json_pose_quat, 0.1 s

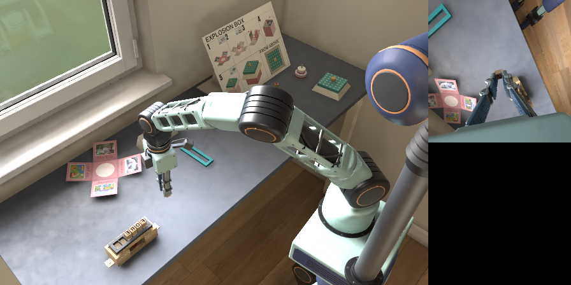R 507 208 131, 0 0 -100, -93 36 0, 15. Base. Camera -90 722 1108, 44 -55 -71, -78 -62 0
{"arm": {"position": [0.507, 0.208, 0.131], "rotation": [0.002, 0.565, -0.825, 0.001], "gripper": 0.015}, "base": [0.000, 0.000, 0.000]}

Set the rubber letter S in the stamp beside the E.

{"arm": {"position": [0.509, 0.267, 0.131], "rotation": [-0.003, 0.601, -0.799, -0.003], "gripper": 0.000}}
